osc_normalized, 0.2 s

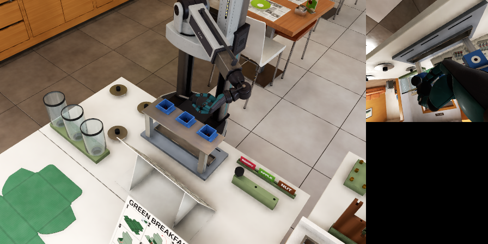R 438 360 957, 42 -90 11, 71 25 -66, 32, tips 15 21 122, 23 66 123, 6 69 123, -8 28 64, -17 31 56. Base. Camera 1425 1010 2067, -55 -40 -73, -64 77 6

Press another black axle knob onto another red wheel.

[-0.012, 0.027, -0.031, -0.150, 0.101, 0.141, 0.65, 0.000, 0.000, 0.000, 0.000, 0.000, 0.000, 0.000, 0.000, 0.000, 0.000, 0.000, 0.000, 0.000, 0.000, 0.000, 0.000, 0.000, 0.000]
